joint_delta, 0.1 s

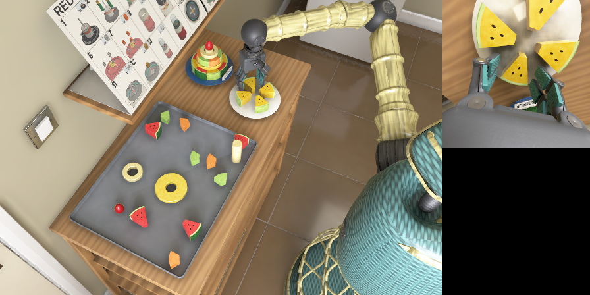R joints 149 71 45 113 -70 -96 93, 596 -457 903, -1 -1 -100, 84 55 -1, 69. Torso joints 380. Camera 481 570 2036, 11 -53 -84, -97 -22 1

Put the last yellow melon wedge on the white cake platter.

R500500500500501500500503
